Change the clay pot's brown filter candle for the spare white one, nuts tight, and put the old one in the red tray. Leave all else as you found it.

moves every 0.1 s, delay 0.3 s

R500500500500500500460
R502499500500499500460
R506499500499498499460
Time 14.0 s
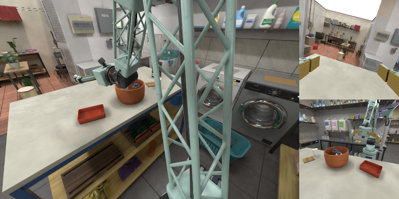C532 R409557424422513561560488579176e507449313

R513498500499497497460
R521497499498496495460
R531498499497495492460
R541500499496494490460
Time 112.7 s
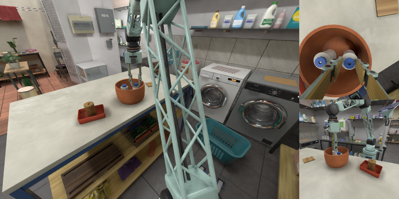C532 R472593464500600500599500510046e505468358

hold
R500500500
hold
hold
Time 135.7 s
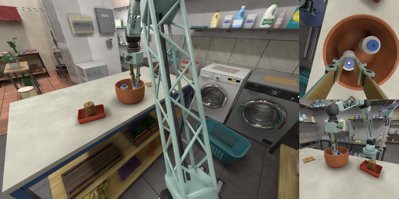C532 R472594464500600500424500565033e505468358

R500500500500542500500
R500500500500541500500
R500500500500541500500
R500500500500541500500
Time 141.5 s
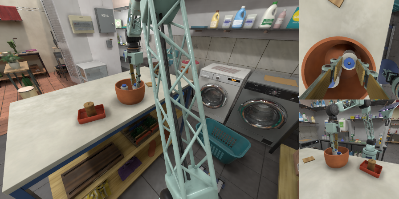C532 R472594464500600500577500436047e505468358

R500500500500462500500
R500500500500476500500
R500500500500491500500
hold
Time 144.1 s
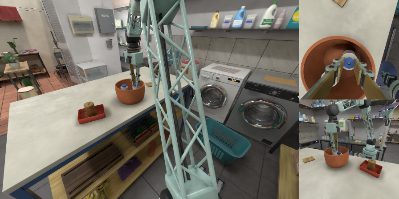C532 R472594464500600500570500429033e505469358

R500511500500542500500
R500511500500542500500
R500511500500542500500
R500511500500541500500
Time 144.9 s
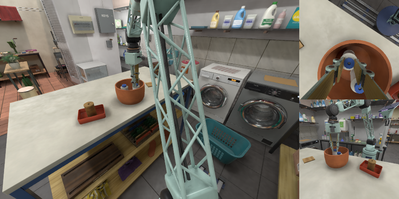C532 R472594464500600500458500409033e505469358

R500511500500542500500
R500511500500542500500
R500511500500542500500
R500511500500542500500
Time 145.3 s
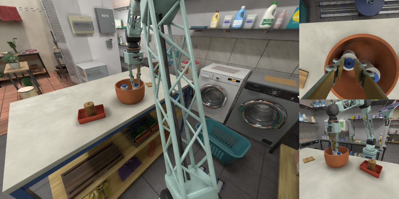C532 R472594464500600500413500451033e505469358

R500511500500542500500
R500511500500542500500
R500511500500541500500
R500511500500540500500
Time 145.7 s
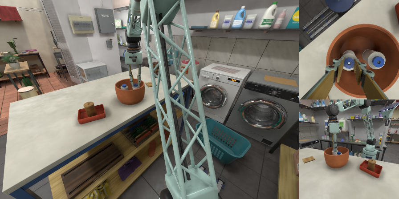C532 R472594464500600500400500510033e505469358

R500511500500531500500
R500511500500520500500
R500511500500515500500
R500511500500515500500
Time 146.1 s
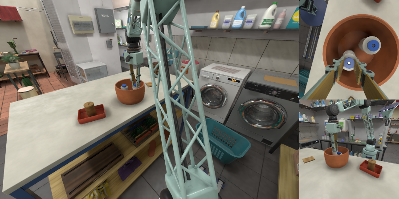C532 R472595464500600500422500563033e505469358

R500511500500514500500
R500511500500514500500
R500511500500514500500
R500511500500518500500
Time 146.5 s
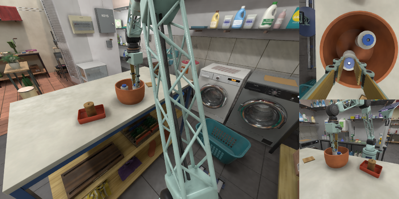C532 R472595464500600500438500579033e504469358

R500511500500529500500
R500511500500538500500
R500501501500489500500
hold
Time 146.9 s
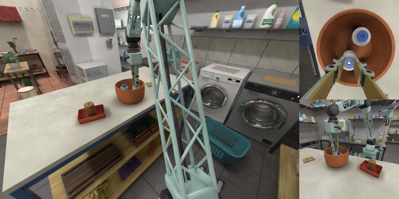C532 R472595464500600500460500591033e504469358

hold
hold
hold
R500506501
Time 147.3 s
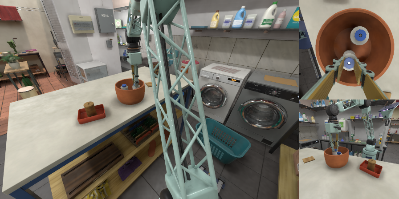C532 R473594464500600500457500591033e505468358

R500511500
hold
R500512500
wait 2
R500512501500518500500
R500512501500535500500
R500512501500542500500
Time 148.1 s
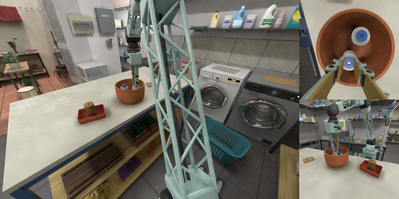C532 R472595464500600500457500590033e504469358

R500512500500542500500
R499512500500543500500
R499512501500543500500
R500512501500543500500
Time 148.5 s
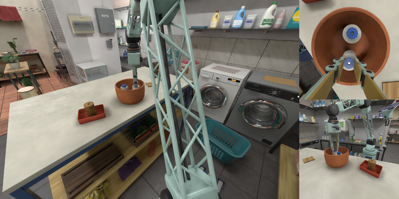C532 R472595464500600500495500600033e504469359

R500512501500542500500
R500512501500543500500
R499512501500541500500
R500501501500491500500
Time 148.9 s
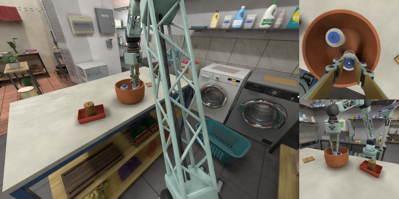C532 R472595464500600500554500584033e504469359

hold
hold
hold
hold
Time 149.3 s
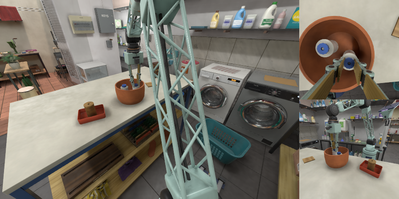C532 R472595464500600500582500557033e505469358

R500501501500499500517
hold
hold
hold
hold
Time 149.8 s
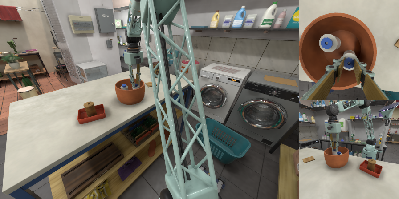C532 R473595464500600500572500570033e505469358

hold
R500499500
R500495500
R500488500
R500479499
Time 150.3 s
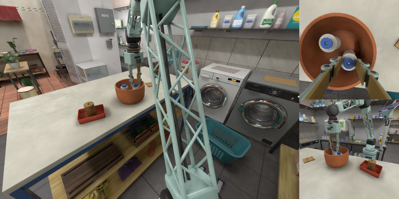C532 R473595464500600500571500570050e505469358

R500471498502500500540
R501468496505500501500
R502469492508499502500
R504475490513499504500
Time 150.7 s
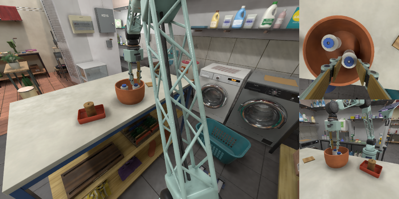C532 R473588464500600501571500570050e505468356

R504479486516499505500
R505481484518499505500
R505483484519498505500
R505484483519498505500
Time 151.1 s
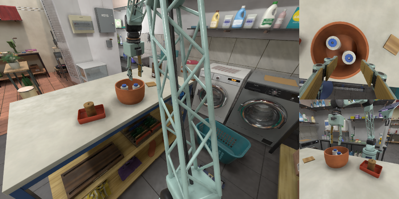C532 R474577460496599515571492570086e509460343

R505483483519498505500
R505483484519498505500
R505483485518499505500
R505485486516499505500
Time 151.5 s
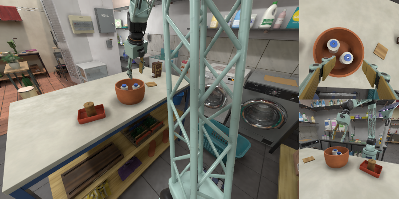C532 R476570454488590541570478568090e517449318

R503488488513499504500
R503492492509499502500
R502495495505499501500
hold
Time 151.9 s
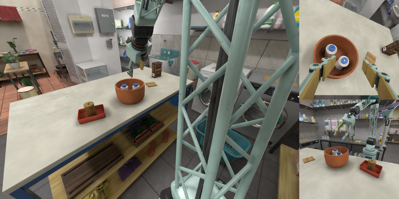C532 R478563448481576562571467562090e523444297

R500500500500500500500
hold
hold
hold
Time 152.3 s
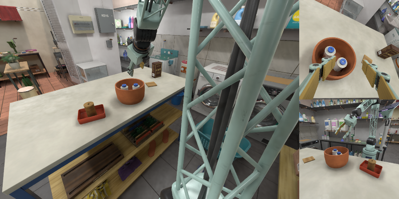C532 R478561446479571568571463560090e525443290

hold
hold
hold
hold
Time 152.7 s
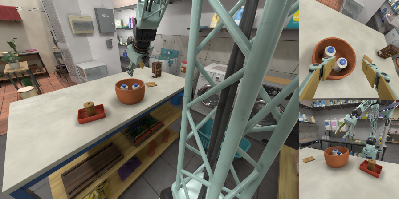C532 R478561446479571567571463560090e525443290

hold
hold
hold
hold
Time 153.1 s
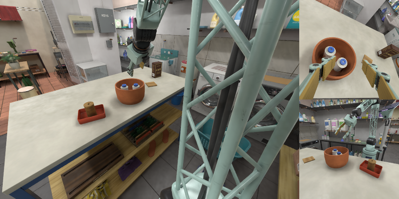C532 R478561446479571567571463560090e525443290

hold
hold
hold
hold
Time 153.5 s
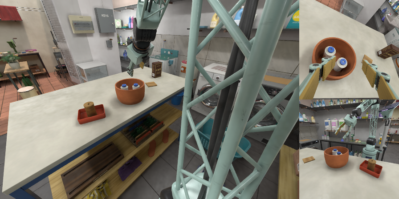C532 R478561446479571567571463560090e525443290

done
